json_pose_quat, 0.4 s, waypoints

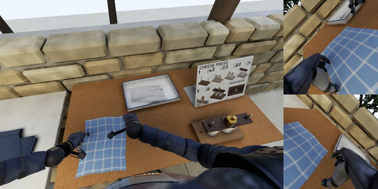R 399 14 70, 0 0 -100, 99 14 0, 51, tips 15 2 125, 15 92 125, 6 43 74, -10 40 66, -21 39 59. L 361 279 23, 0 0 -100, -96 27 1, 51, tips 15 -1 125, 15 -92 125, 7 -43 74, -10 -41 66, -21 -39 59. Base. Camera 122 -13 752, 58 -11 -81, -19 -98 0
{"right": {"position": [0.399, 0.014, 0.070], "rotation": [0.002, -0.657, -0.754, -0.001], "gripper": 0.051, "thumb": [0.015, 0.002, 0.125], "index": [0.015, 0.092, 0.125], "middle": [0.006, 0.043, 0.074], "ring": [-0.010, 0.040, 0.066], "little": [-0.021, 0.039, 0.059]}, "left": {"position": [0.361, 0.279, 0.023], "rotation": [0.001, 0.604, -0.797, -0.002], "gripper": 0.051, "thumb": [0.015, -0.001, 0.125], "index": [0.015, -0.092, 0.125], "middle": [0.007, -0.043, 0.074], "ring": [-0.010, -0.041, 0.066], "little": [-0.021, -0.039, 0.059]}, "base": [0.000, 0.000, 0.000]}

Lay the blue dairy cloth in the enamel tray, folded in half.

{"right": {"position": [0.350, 0.065, 0.042], "rotation": [0.006, -0.654, -0.757, 0.002], "thumb": [0.015, 0.001, 0.124], "middle": [0.006, 0.043, 0.073], "little": [-0.021, 0.039, 0.060]}, "left": {"index": [0.015, -0.092, 0.126], "middle": [0.006, -0.043, 0.073]}}
